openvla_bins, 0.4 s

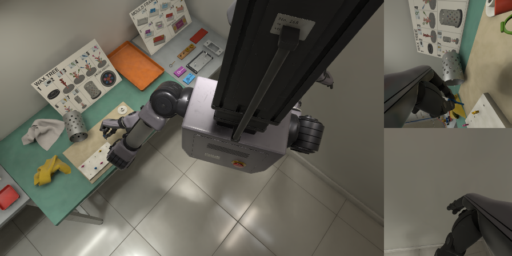R 672 -240 1392, -1 34 94, 95 -29 12, 96, tips 15 -12 123, 26 105 124, 5 106 125, -16 106 122, -40 102 103. L -471 40 1390, -54 77 33, 79 60 -12, 0, tips 14 -38 124, 21 -52 126, 5 -44 66, -12 -41 60, -27 -38 54. Base. Camera 1432, 4 -39 -92

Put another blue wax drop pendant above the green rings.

128 128 128 128 128 128 255 128 128 128 128 128 128 128 128 128 128 128 128 128 128 128 165 70 150 97 164 142 0 128 128 128 128 128 128 128 128 128 128 128 128 128 128 128 128 128 128
